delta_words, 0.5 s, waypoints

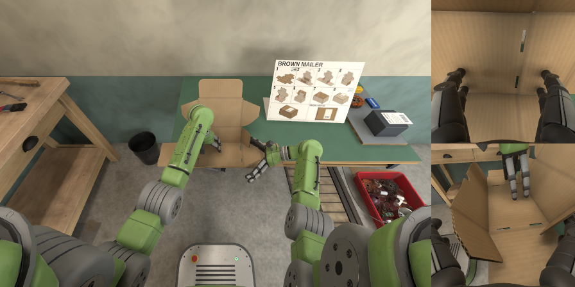R 137 672 399, -88 45 13, 14 0 99, 126, tips 19 -101 127, 18 101 129, -18 102 129, -18 -102 129. L -54 688 471, 0 99 15, -100 0 1, 126, tips 18 74 147, 18 -74 147, -18 -74 147, -18 74 147. Base. Head 0 54. Camera 706, 0 81 58, 100 0 0

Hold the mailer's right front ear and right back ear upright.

R left 7 down 2 away 55 ccw 1t500501501i500501499m500500500r500500500 L down 6 near 2 tipaway 0 close 9t501496501i500506502m500500500r500500500 B500500500
